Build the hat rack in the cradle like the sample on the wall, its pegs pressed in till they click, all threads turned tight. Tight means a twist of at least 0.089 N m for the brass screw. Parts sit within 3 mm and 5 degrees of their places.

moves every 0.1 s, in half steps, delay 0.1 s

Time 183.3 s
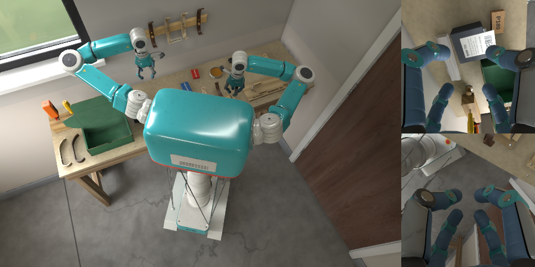C561 R544773463500600500600500510025t500482623i519500623m500519623r482500624e614733450 L436757476500600499580500441056t500534623i535500623m500465623r466500623e369712448

R502496496 L501496498e501480492
Le503480493
L500498500
hold
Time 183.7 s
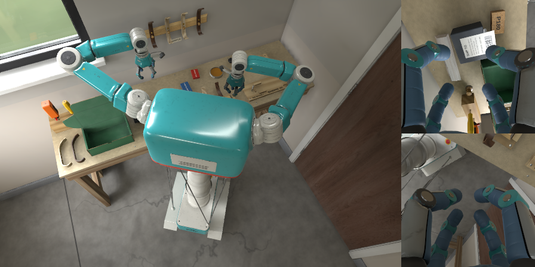C561 R544773463500600500600500510025t500482623i519500623m500519623r482500624e614733450 L436757477500600499580500441056t500534623i535500623m500465623r466500623e370707447

hold
hold
R523500493e527488484 L470500500500494500500
R549504484e549476465 L436506500500486500500e472498435
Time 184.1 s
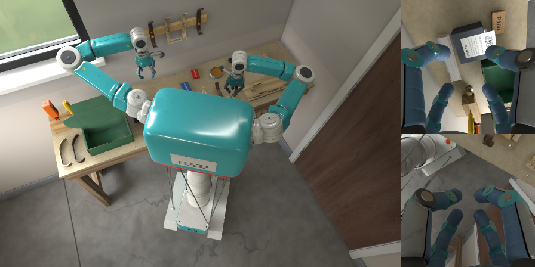C561 R544773463500600500600500510025t500482623i519500623m500519623r482500624e614733450 L436757477500600500580500441056t500534623i535500623m500465623r466500623e370706446

R571504475e568484447 L407508498500480500500
R586506469e578496430 L386510499501476498500
R598510467e580500413 L377514502500472500500
R600510468e576496403 L375514501499472502500
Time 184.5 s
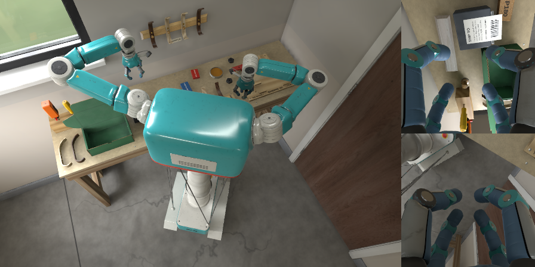C561 R559775459500600501600500510025t500482623i519500623m500519623r482500624e628730439 L417759477501600499588499452056t500534623i535500623m500465623r466500623e363706428

R596510471e565490400 L374512498499472502500
R587508471 L374514492502472501500
R568506476499500497500 L375514486502472501500
R547504484e521494448 L375514481500472500500
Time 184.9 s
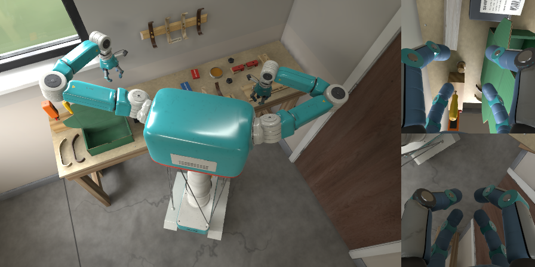C561 R579777452499600500600501510025t500482623i519500623m500519623r482500624e643728417 L390763477501600499596499472056t500534623i535500623m500465623r466500623e362705410

R525500494e510502474 L376514478499474502500
L378514474499474502500
L380514468500472500500
L381514462500472500500
